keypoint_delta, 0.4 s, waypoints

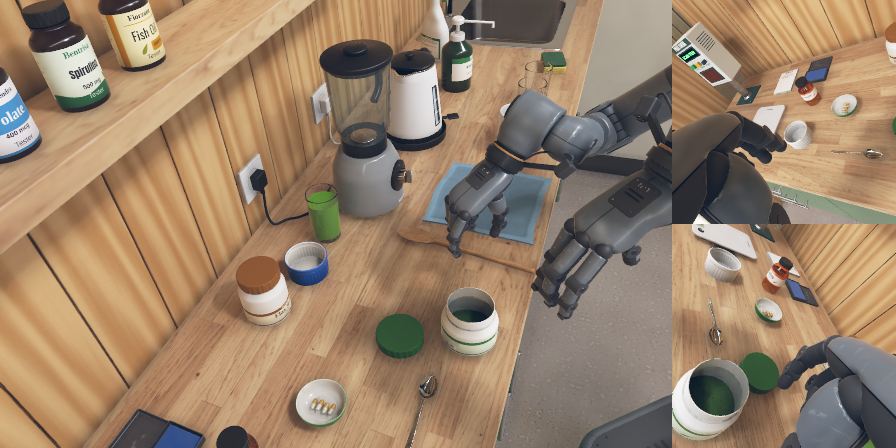R 163 643 678, 0 100 1, -92 0 -39, 43, tips 17 5 122, 27 86 122, 6 44 75, -13 40 66. L 243 486 440, 0 100 0, 94 0 35, 96, tips 17 13 122, 29 -106 123, 6 -107 125, -18 -107 121. Camera 1721, -7 65 76, 99 11 0

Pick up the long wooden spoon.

R514530586472499499528499500t501519486i499484487m500500499r500500500 L500500500500500500500500500
